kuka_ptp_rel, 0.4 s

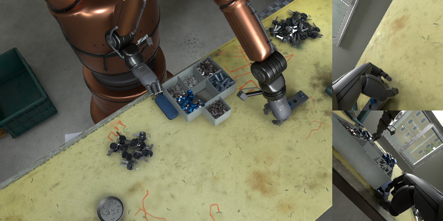R joints -50 85 -25 130 21 -66 24, 389 8 18, 28 8 -96, 95 11 28, 0, tips 15 31 91, 16 47 92, 5 36 62, -9 34 55. L joints -1 78 -33 55 9 22 -4, 648 280 21, -23 9 -97, -96 -17 21, 12, tips 13 -22 105, 13 -56 105, 5 -36 62, -9 -34 55. Torso joints 147. Camera 918 -171 913, -44 17 -88, 46 89 -6

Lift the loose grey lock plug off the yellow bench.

R: PTP_REL {A1 0.68, A2 1.84, A3 0.33, A4 -2.12, A5 0.35, A6 0.17, A7 -0.20}
R: SET_middle({middle_x 0.0, middle_y 0.0, middle_z 1.1})
L: PTP_REL {A1 1.63, A2 1.98, A3 0.30, A4 -3.23, A5 -0.03, A6 0.77, A7 -0.20}
L: GRIP(12.1)
